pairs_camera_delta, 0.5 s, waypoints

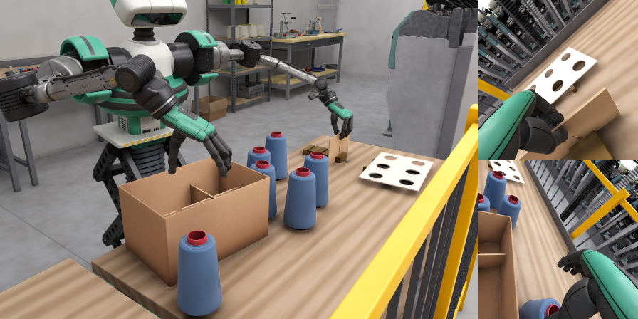R -85 17 797, -1 93 37, 100 -1 3, 89, tips 15 -5 124, 21 99 125, 4 99 125, -13 100 121, -28 100 105. L 411 -97 1588, 4 94 34, -75 -20 64, 0, tips 16 -39 124, 22 -53 126, 4 -53 125, -12 -51 122, -28 -51 110. Base. Camera 597, 0 -93 -37

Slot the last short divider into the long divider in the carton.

R: grip=-1 thumb thumb_x=+0 thumb_y=+0 thumb_z=+0 index index_x=+0 index_y=+0 index_z=+0 middle middle_x=+0 middle_y=+0 middle_z=+0 ring ring_x=+0 ring_y=+0 ring_z=+0 little little_x=+0 little_y=+0 little_z=+0 | L: position x=-5 y=-62 z=-31 rotation rx=-0.5 ry=+3.8 rz=+1.8 thumb thumb_x=+2 thumb_y=-16 thumb_z=-7 index index_x=-1 index_y=+10 index_z=-4 middle middle_x=+0 middle_y=+2 middle_z=-1 ring ring_x=+0 ring_y=+4 ring_z=-2 little little_x=+0 little_y=+0 little_z=+0 | base forward=+0 left=+0 turn_left=+0.0
